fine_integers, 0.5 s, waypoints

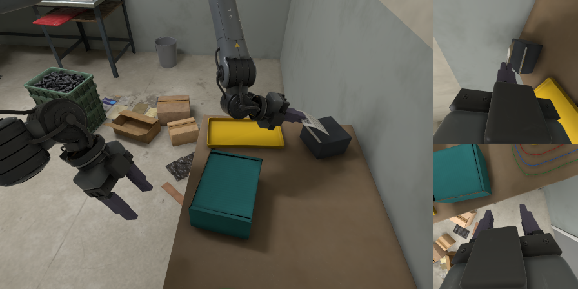R 428 -25 195, 44 16 -88, 34 -94 0, 59. L 596 450 173, 66 67 -35, -25 -24 -94, 0. Base. Camera 729 -185 651, -39 59 -70, 83 56 1
42765,-2486,19479,-29286,-5062,-7313,5948,59572,45019,17341,-18112,7492,-5165,28,0,0,0

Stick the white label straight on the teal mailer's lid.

42784,-2486,19497,-29292,-5063,-7330,5948,52346,27489,17257,-17127,10084,-7052,0,0,7,1
